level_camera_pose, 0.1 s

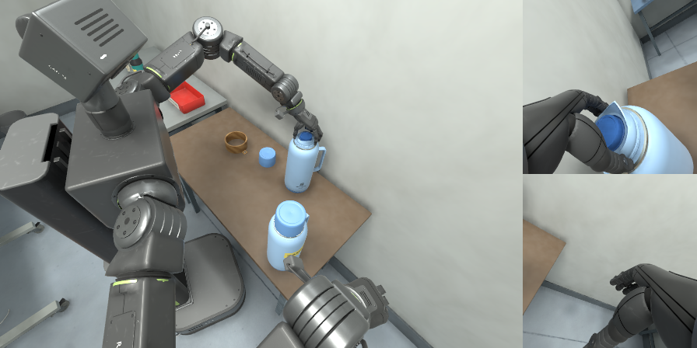R 153 473 82, 0 100 0, 93 0 38, 81, tips 13 -10 103, 18 89 104, 3 90 105, -11 90 102, -24 88 86. L 162 591 636, 0 100 1, -94 -1 34, 63, tips 13 -3 105, 20 -78 106, 5 -78 105, -8 -35 47, -18 -35 43. Base. Camera 872, 0 78 62, 100 0 0
R538618271500600500593500538081t500500500i500500500m500500500r500500500l500500500 L540648409500600501406499534063t500500500i500500500m500500500r500500500l500500500 B500500500

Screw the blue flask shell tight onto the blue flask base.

L541648409499600500428499569048t501465494i499516500m500519497
